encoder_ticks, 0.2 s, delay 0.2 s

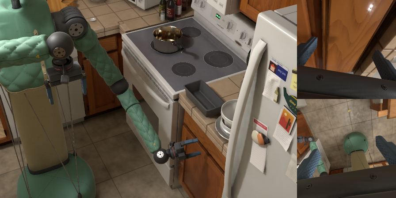R joints 117 24 -93 93 115 -96 70, 735 31 1469, 0 0 -100, 0 -100 0, 110. L joints -5 26 -3 75 -84 -74 22, 589 727 736, 32 92 23, 0 -24 97, 110. Torso joints 830. Camera 1837 -197 2368, -69 34 -64, 44 90 0
3380,2317,991,3108,3356,950,2848,110,1987,2348,2018,2903,1094,1211,2294,110,830

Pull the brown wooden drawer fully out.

3380,2318,992,3109,3356,950,2848,110,1993,2362,2029,2885,1104,1224,2303,110,830
